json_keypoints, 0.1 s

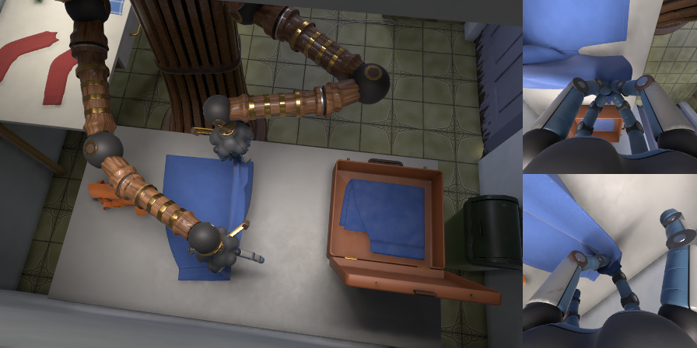R 792 160 173, 2 9 -100, 99 -14 0, 1, tips 0 -15 178, 115 0 177, 0 6 179, -116 0 177. L 463 205 247, 2 12 -99, -80 -60 -9, 11, tips 0 16 176, 10 0 173, 2 -14 174, -13 1 174. Base. Camera 980 304 1477, -34 -2 -94, 1 100 -2
{"right": {"points": [790.2, 149.7, 292.1, 781.7, 161.9, 172.5, 802.8, 158.9, 172.6], "thumb": [0.0, -15.0, 177.7], "index": [115.4, 0.1, 177.1], "middle": [0.3, 6.0, 178.7], "ring": [-115.6, 0.2, 176.8]}, "left": {"points": [461.0, 190.3, 365.7, 451.0, 195.9, 245.3, 475.3, 214.2, 248.0], "thumb": [0.0, 15.9, 175.5], "index": [9.6, 0.4, 173.0], "middle": [1.5, -14.3, 174.2], "ring": [-12.5, 1.3, 173.8]}, "base": [0.0, 0.0, 0.000]}

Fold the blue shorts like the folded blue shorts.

{"right": {"points": [787.8, 139.3, 295.8, 780.4, 155.7, 176.7, 800.2, 152.8, 176.8], "thumb": [0.0, 7.0, 163.4], "index": [115.1, 0.1, 177.3], "middle": [0.0, -27.2, 151.3], "ring": [-115.9, 0.2, 176.6]}, "left": {"points": [461.4, 178.0, 378.0, 456.2, 190.5, 258.3, 472.1, 202.4, 260.5], "thumb": [0.0, -1.0, 164.6], "index": [-12.2, 0.3, 157.7], "middle": [-0.3, 9.3, 158.3], "ring": [10.4, -0.1, 158.4]}, "base": [-0.1, -0.2, 0.000]}
